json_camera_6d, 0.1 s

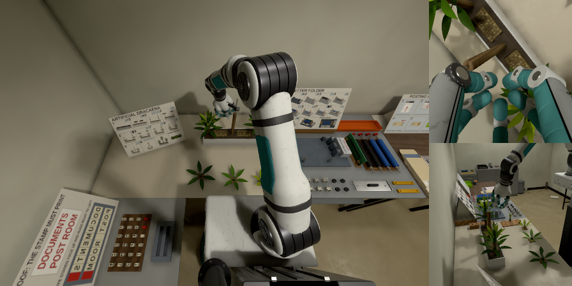R 71 -170 933, 28 37 89, -96 3 29, 21, tips 0 -20 145, 17 -6 144, 10 14 144, -11 15 144, -18 -6 144. Base. Head 0 57. Camera 1048, 0 -54 -84
{"arm": {"position": [0.071, -0.170, 0.933], "rotation": [-0.085, 0.928, -0.362, -0.957, 0.026, 0.290], "gripper": 0.021, "thumb": [0.000, -0.020, 0.145], "index": [0.017, -0.006, 0.144], "middle": [0.010, 0.014, 0.144], "ring": [-0.011, 0.015, 0.144], "little": [-0.018, -0.006, 0.144]}, "base": [0.000, 0.000, 0.000], "head": [-0.001, 1.000]}

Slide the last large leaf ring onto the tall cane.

{"arm": {"position": [0.046, -0.124, 0.936], "rotation": [-0.109, 0.918, -0.381, -0.965, -0.005, 0.264], "gripper": 0.021, "thumb": [0.000, -0.020, 0.146], "index": [0.018, -0.006, 0.145], "middle": [0.011, 0.015, 0.145], "ring": [-0.011, 0.016, 0.145], "little": [-0.018, -0.006, 0.145]}, "base": [0.000, 0.000, 0.000], "head": [-0.001, 1.000]}
